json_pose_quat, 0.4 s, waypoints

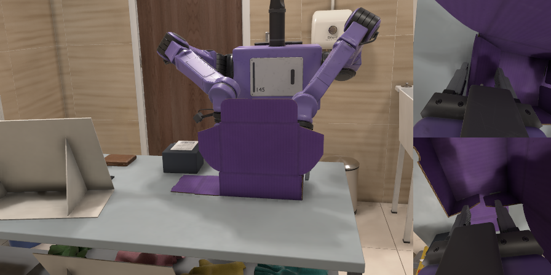R 562 -134 82, 5 0 -100, 100 -4 5, 53. L 585 72 54, 45 -11 -89, -5 -99 10, 58. Base. Camera 1769 61 493, -94 -20 -26, -19 98 -4
{"right": {"position": [0.562, -0.134, 0.082], "rotation": [0.016, 0.722, 0.691, 0.017], "gripper": 0.053}, "left": {"position": [0.585, 0.072, 0.054], "rotation": [0.055, 0.971, -0.011, 0.231], "gripper": 0.058}, "base": [0.000, 0.000, 0.000]}

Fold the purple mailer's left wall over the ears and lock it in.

{"right": {"position": [0.563, -0.136, 0.069], "rotation": [0.014, 0.722, 0.692, 0.011], "gripper": 0.054}, "left": {"position": [0.591, 0.085, 0.040], "rotation": [-0.008, 0.953, -0.027, 0.301], "gripper": 0.041}}
